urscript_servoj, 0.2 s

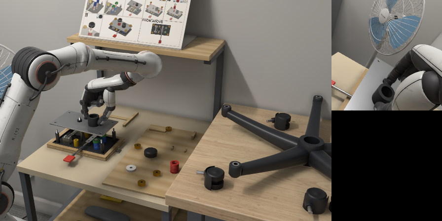R joints 18 27 81 0 125 -157, 563 7 124, -15 24 -96, -8 97 25, 20, tips 22 38 176, 22 95 178, 9 64 89, -15 61 79, -31 60 72. Torso joints 342. Base. Camera -494 -786 785, 81 39 -44, 43 -90 1
servoj([0.3055, 0.4728, 1.4125, 0.0055, 2.1793, -2.7472])
rq_move(217)
set_thumb([0.022, 0.038, 0.176])
set_index([0.022, 0.095, 0.178])
set_middle([0.009, 0.064, 0.089])
set_ring([-0.015, 0.061, 0.079])
set_little([-0.031, 0.060, 0.072])
set_torso([0.342])
set_base([0.000, 0.000, 0.0000])

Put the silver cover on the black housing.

servoj([0.3092, 0.4764, 1.4189, 0.0125, 2.1769, -2.7558])
rq_move(245)
set_thumb([0.025, 0.071, 0.165])
set_index([0.027, 0.062, 0.166])
set_ring([-0.015, 0.062, 0.079])
